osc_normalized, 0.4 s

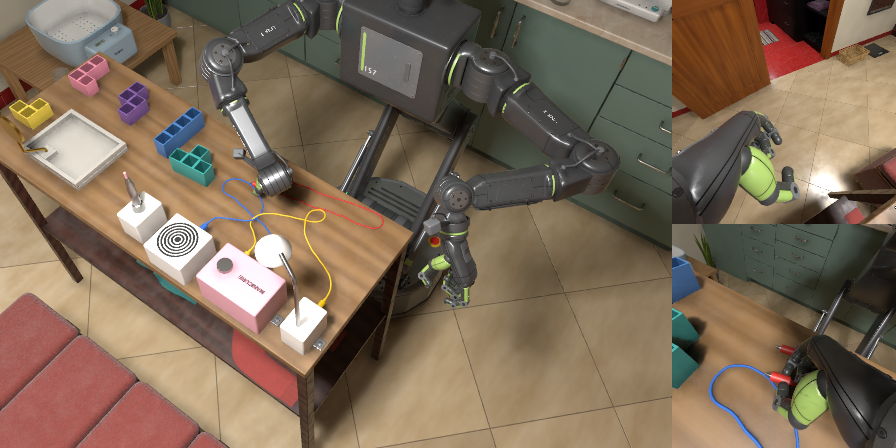R 398 -183 2, 19 -41 -90, -98 -17 -13, 2, tips 17 34 106, 18 58 108, 7 44 66, -10 40 59, -21 40 53. L 499 369 151, 44 -23 -87, -16 -97 17, 21, tips 17 -22 106, 17 -72 107, 7 -43 75, -10 -40 66, -22 -39 59. Base. Camera 1119 494 1277, -48 -29 -83, -55 83 3

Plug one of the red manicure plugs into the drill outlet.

[0.067, 0.084, 0.382, -0.003, 0.017, 0.370, 0.99, 0.005, 0.006, 0.001, 0.004, -0.006, -0.002, 0.000, 0.006, -0.004, -0.006, 0.010, -0.011, -0.002, 0.007, -0.007, 0.000, 0.000, 0.000, 0.000, 0.000, 0.000, 0.57, 0.000, 0.000, 0.000, 0.000, 0.000, 0.000, 0.000, 0.000, 0.000, 0.000, 0.000, 0.000, 0.000, 0.000, 0.000, 0.000, 0.000, 0.000]
